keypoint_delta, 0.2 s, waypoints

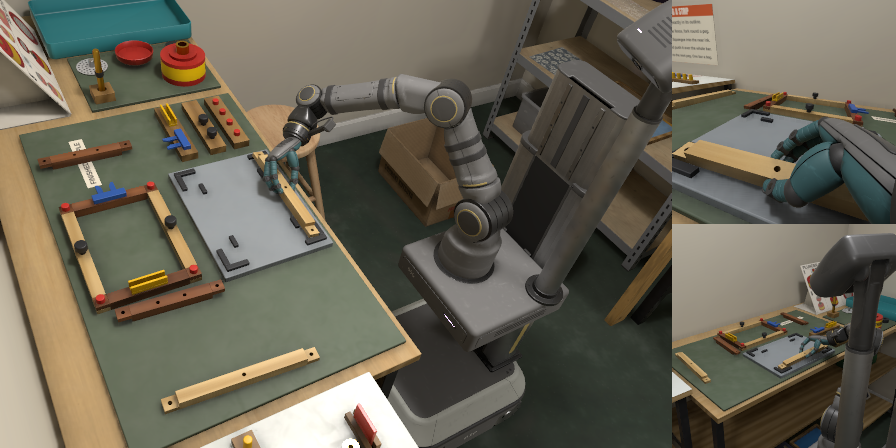R 6 937 1020, 21 71 -67, -87 -17 -46, 19, tips 12 22 104, 21 54 106, 5 54 105. Base. Camera 985, 9 71 70, 99 -13 0

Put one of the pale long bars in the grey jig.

R497505499497494495523502509t501515496i499494499m500492497 B500499500
